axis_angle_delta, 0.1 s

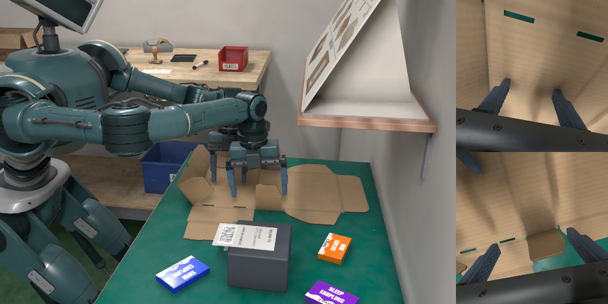R 561 -114 50, 12 1 -99, 99 1 12, 110. L 470 11 17, 1 -28 -96, 100 2 0, 69. Base. Camera 629 -1094 568, -13 91 -39, 99 14 -1

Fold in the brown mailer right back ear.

right position: -0.9 0.0 -0.1; rotation: -0.13 0.99 0.00 1.1
left position: -0.1 0.1 -1.6; rotation: 1.00 0.06 -0.05 0.6; gripper: 7.0
base: 0.0 0.0 0.0
